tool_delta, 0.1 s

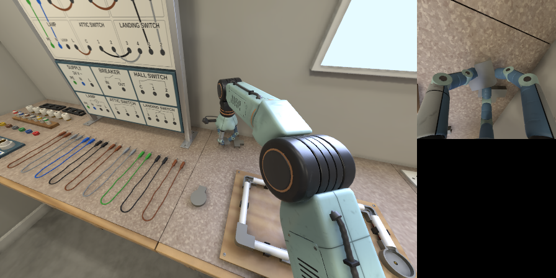R 78 437 507, 1 100 8, 47 -8 88, 31, tips 0 -24 146, 20 12 146, -19 12 146. Base. Camera 483, 0 65 76, 100 0 0

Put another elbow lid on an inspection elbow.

R459462481501501472485t500510496i489493495m512493495 B500500500
